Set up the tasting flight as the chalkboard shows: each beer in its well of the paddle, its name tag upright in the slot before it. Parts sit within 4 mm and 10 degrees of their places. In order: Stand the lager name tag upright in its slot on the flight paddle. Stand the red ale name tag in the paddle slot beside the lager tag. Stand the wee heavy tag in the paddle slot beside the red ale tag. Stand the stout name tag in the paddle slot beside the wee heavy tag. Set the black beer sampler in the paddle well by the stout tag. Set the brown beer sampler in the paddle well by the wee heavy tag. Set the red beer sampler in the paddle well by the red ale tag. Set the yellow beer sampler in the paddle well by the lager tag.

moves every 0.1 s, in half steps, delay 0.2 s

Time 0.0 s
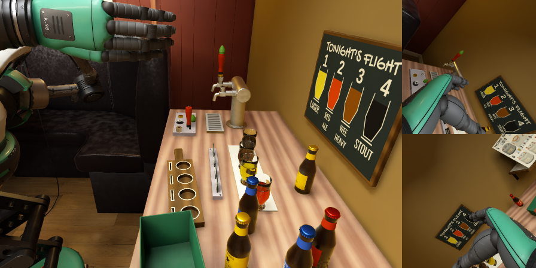C527 R473502355556504583583506444096t515488623i521606624m504606625r487607622l472604602e399552268 L459528447594511467468489406096t515512623i521394624m504394625r487393622l472396602e386577498

hold
B502496500
B508486500
B517473500
B524461500
B527454500
R506502495 B528453500
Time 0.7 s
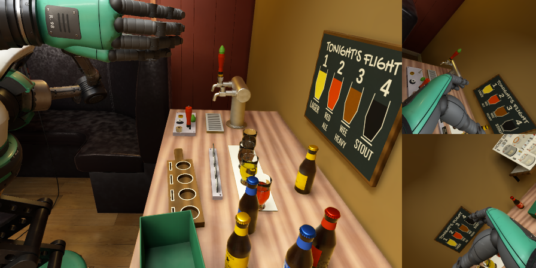C527 R479502350556504583583506444096t515488623i521606624m504606625r487607622l472604602e404552264 L465528442594511467468489406096t515512623i521394624m504394625r487393622l472396602e391577494

B526456500
B522464500
L496498504 B515475500
B507488499
hold
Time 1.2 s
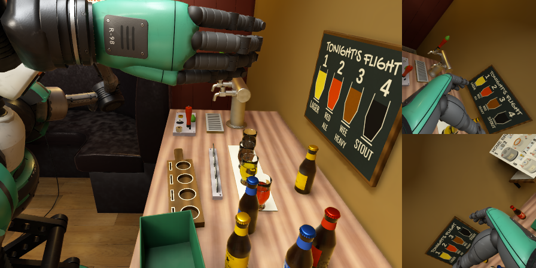C527 R502503331556504583583507444096t515488623i521606624m504606625r487607622l472604602e425552246 L487529423594511467468490406096t515512623i521394624m504394625r487393622l472396602e412577476

hold
hold
hold
hold
hold
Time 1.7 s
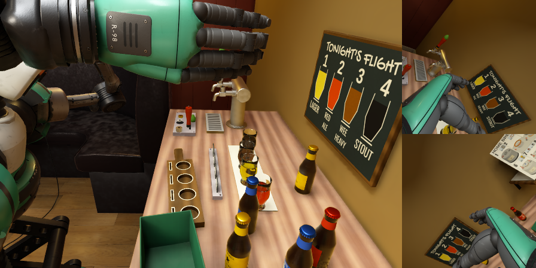C527 R502502330556504583583506444096t515488623i521606624m504606625r487607622l472604602e427552244 L488528423594511467468489406096t515512623i521394624m504394625r487393622l472396602e415577474

hold
hold
hold
hold
hold
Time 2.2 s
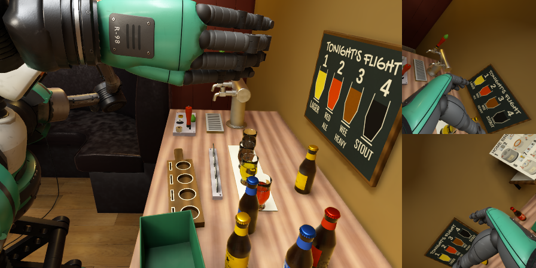C527 R502502330556504583583506444096t515488623i521606624m504606625r487607622l472604602e427552244 L488528423594511467468489406096t515512623i521394624m504394625r487393622l472396602e415577474

Li501500500m501500500r500516501l500505502
Li502500500r500543492l502529507
Lm502500500r502562465l506558491
Li502500500r503549448l507559463
Ll505534455
